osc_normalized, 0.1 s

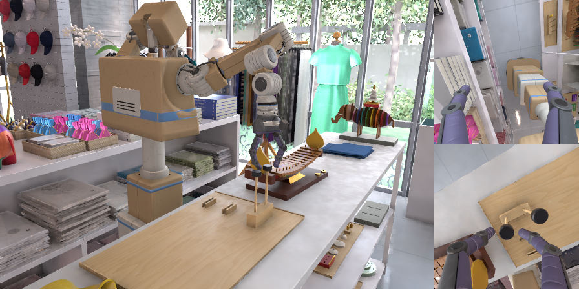R -43 -628 177, -4 -9 -99, -93 36 0, 41, tips 0 -29 145, 0 29 146. L 333 239 255, 0 0 -100, 0 -100 0, 126, tips 0 75 146, 0 -74 147. Base. Camera -876 -1210 498, 70 67 -25, 69 -72 1

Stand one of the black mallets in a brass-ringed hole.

[0.000, 0.000, -0.008, 0.000, 0.000, 0.000, 0.33, 0.000, 0.000, 0.000, 0.000, 0.000, 0.000, 0.000, 0.000, 0.000, 0.000, 0.000, 0.000, -1.00, 0.000, 0.000, 0.000, 0.000, 0.000, 0.000, 0.000, 0.000, 0.000]
